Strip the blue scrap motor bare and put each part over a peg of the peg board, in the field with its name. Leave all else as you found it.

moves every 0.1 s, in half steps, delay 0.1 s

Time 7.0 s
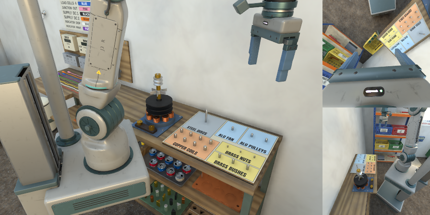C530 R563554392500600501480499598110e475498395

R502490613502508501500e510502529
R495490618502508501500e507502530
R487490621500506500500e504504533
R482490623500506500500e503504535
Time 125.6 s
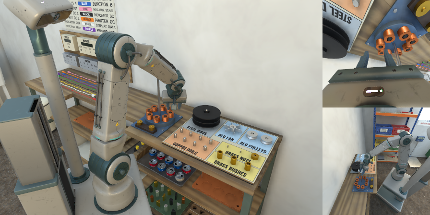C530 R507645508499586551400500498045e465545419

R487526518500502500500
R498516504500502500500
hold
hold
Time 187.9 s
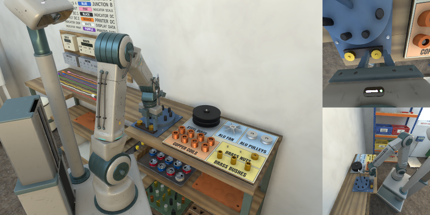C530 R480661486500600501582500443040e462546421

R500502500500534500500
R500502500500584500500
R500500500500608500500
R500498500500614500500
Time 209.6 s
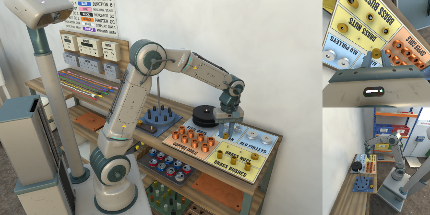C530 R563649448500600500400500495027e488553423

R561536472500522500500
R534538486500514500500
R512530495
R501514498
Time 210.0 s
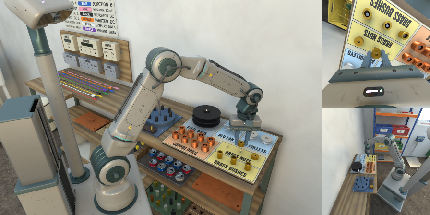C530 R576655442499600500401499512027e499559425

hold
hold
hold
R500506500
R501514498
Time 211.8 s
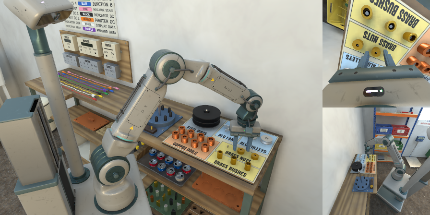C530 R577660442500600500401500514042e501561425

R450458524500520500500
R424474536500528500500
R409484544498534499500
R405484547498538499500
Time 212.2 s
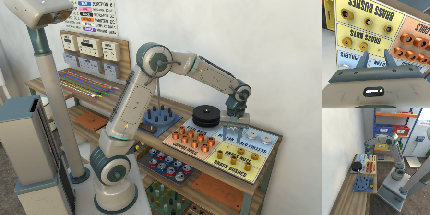C530 R564652448500600500404500529046e491555425

R405484549500538500500
R405484547501538503500
R404486546499538502500
R403486548499538502500
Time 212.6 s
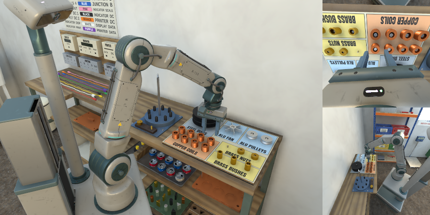C530 R544649458500600500416500555046e477549423

R403488548500538500500
R404490546500538500500
R403492548500538500500
R405496549500538500500
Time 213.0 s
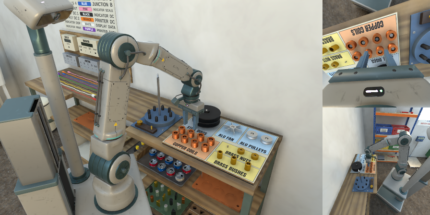C530 R523646469501600500435501576046e465545419

R405500549502538501500
R405502549501538503500
R404504546499538502500
R405504549500538500500
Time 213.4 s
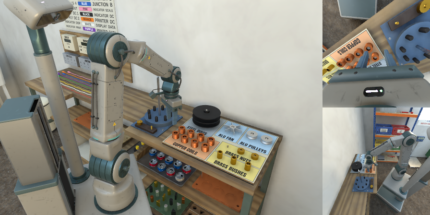C530 R502646479500600500458500591046e459544417

R405506549500538500500
R404506546500538500500
R405506547500538500500
R405508547502538501500
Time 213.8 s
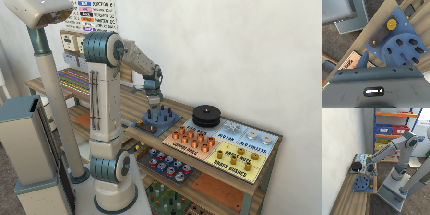C530 R482648489501600500485501599046e456544418

R417518542502534501500
R432528533502528501500
R461530521500516500500
R482528509500506500500
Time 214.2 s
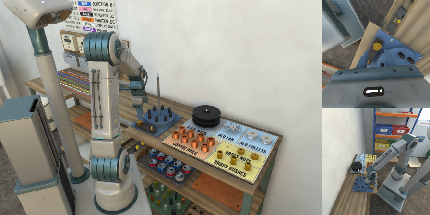C530 R465652498500600500508500600046e453545424

R496516503
hold
hold
hold
hold
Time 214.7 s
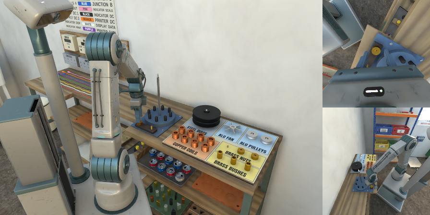C530 R464655498501600500509500600046e453546427

R500512500e492504507
R500522500
R498528499
R501524498
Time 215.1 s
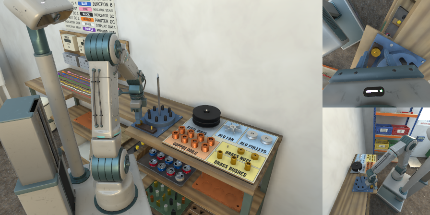C530 R464658498500600500509500600046e452547428

R501516498
hold
hold
R500498500500502500470
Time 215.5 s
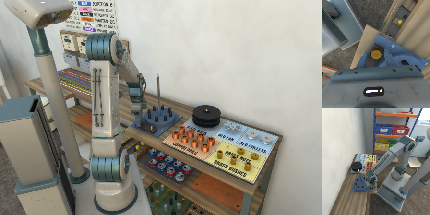C530 R464661498500600500509500600046e452547431

hold
hold
hold
R500500500500492500500
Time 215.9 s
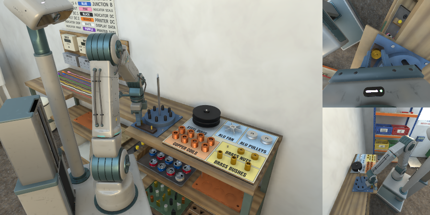C530 R464661498500600500510500600028e452547430

R500500500500454500500
R500500500499414502500
R500500500499394502500
R499500502499390502500
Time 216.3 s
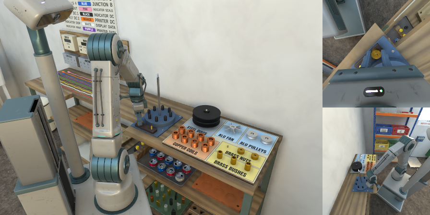C530 R464661498500600500469500595028e453547430

R501500503500390500500
R501500503502390501500
R499500502501390503500
R499500502500390500500
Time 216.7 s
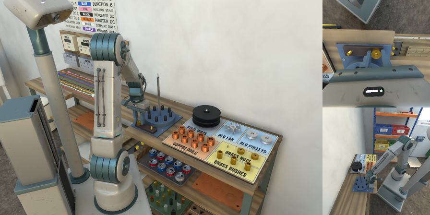C530 R464661498500600500410500543028e456547430

R499500502500390500500
R499500502499390502500
R499500502499392502500
R500500500501392503500
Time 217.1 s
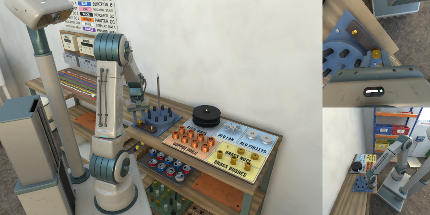C530 R464661498500600500407500464028e458548430

R500500500502390501500
R500500500500390500500
R500500500499390502500e506500501
R500500500499392502500
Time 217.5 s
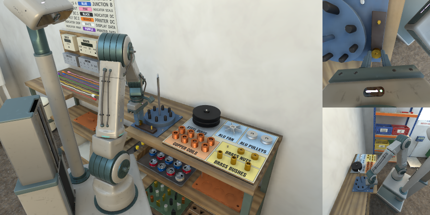C530 R464661498501600500462500408027e461548429

R500500500499392502500
R502500501499390502500
R502500501499390502500
R501500503500390500500
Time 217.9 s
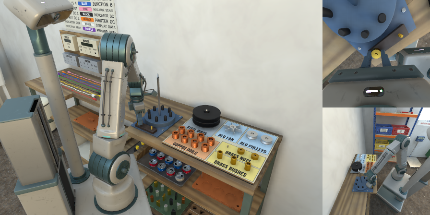C530 R464660498500600500540500409027e463548429

R501500503502390501500
R501500503501398503513
R501500503500430500500
hold
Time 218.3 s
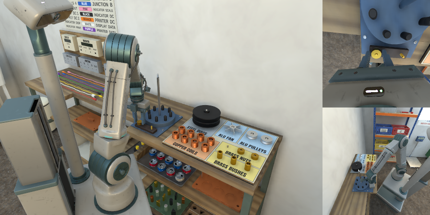C530 R464660498500600500592500461040e466548429

R498500499500532500500
R498500499502584501500
R500500500500610500500
R501500498500614500500
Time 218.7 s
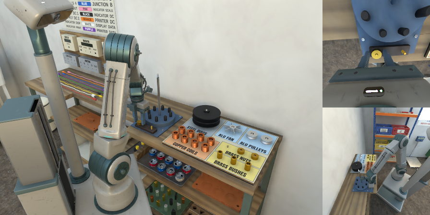C530 R464661498500600500574500433040e466548429

R500500500500614500500
R500500500501612498500
R500498500501612498500
R500500500500612500500
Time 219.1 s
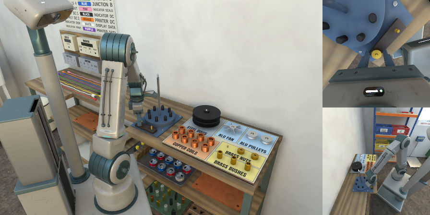C530 R464661498500600500500500400040e463548429

R500500500500614500500
R500500500498614499500
R500498500498612499500
R500500500500612500500
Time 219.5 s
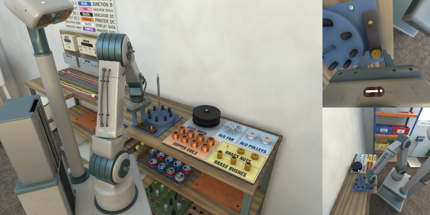C530 R464660498500600500426500433040e460548429

R500500500501614498500
R501500498501614498500e481498502
R500500500500612500500
R500500500500612500500
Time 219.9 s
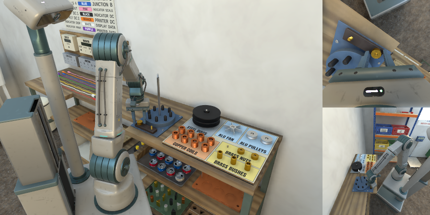C530 R464660498500600500401500510040e457547430

R502500501500612500500
R500500500500612500500
R500500500501614498500
R500500500501614498500
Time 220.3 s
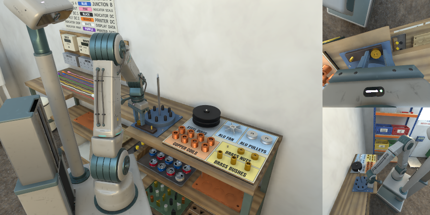C530 R464661498500600500440500580040e455547430

R498498499500612500500
R501498498500612500500
R500500500500612500500
R500500500500614500500
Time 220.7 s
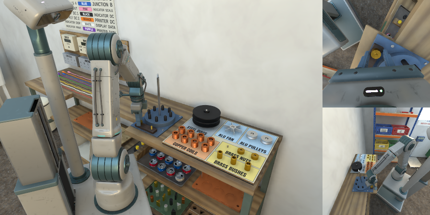C530 R464660498500600500520500598040e453547430

R500500500501614498500
R500500500501612498500
R500500500500612500500
R500500500500606500476
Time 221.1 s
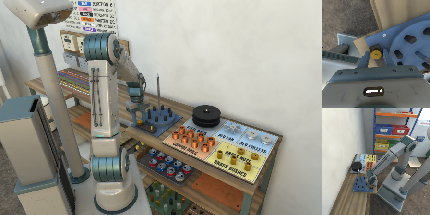C530 R464660498500600500586500551040e451547431

R500500500500574500500
R501500498500536500500
R501500498500512500500
hold
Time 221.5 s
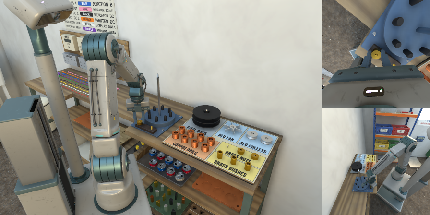C530 R464661498500600500600500508027e449547431

hold
R501500498500454500500
R501500498500408500500
R501500498500388500500
